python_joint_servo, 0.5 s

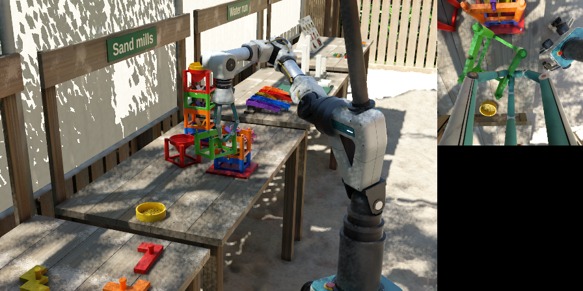R joints 43 115 -19 121 -65 89 99, 370 -403 199, 0 0 -100, -20 98 0, 3, tips 0 -10 198, 5 5 197, -3 6 197. Torso joints 173. Base. Camera 1251 1400 903, -41 -85 -34, -90 43 0
arm.servo_j([0.744, 2.008, -0.326, 2.105, -1.142, 1.548, 1.726])
arm.gripper.move(0.003)
arm.move_thumb(0.000, -0.010, 0.198)
arm.move_index(0.005, 0.005, 0.197)
arm.move_middle(-0.003, 0.006, 0.197)
torso.move(0.173)
base.move(0.000, 0.000, 0.000)

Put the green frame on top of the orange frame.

arm.servo_j([0.834, 2.175, -0.311, 1.955, -0.984, 1.689, 1.838])
arm.gripper.move(0.023)
arm.move_thumb(0.000, 0.013, 0.189)
arm.move_index(-0.015, -0.013, 0.186)
arm.move_middle(0.019, -0.010, 0.185)
